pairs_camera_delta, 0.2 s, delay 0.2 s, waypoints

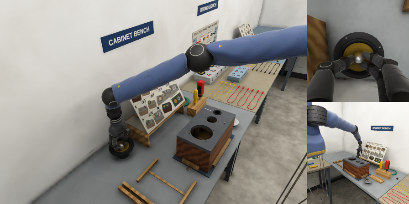R -188 247 1118, 5 83 56, -61 47 -64, 15, tips 0 -20 176, 15 20 178, -15 15 177. Base. Camera 890, -6 -83 -56

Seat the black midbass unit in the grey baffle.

position x=+0 y=-14 z=-11 rotation rx=-0.3 ry=-0.1 rz=+0.3 grip=-15 thumb thumb_x=+0 thumb_y=+20 thumb_z=-9 index index_x=+0 index_y=-17 index_z=-6 middle middle_x=+0 middle_y=-14 middle_z=-6 | base forward=+0 left=+0 turn_left=+0.0
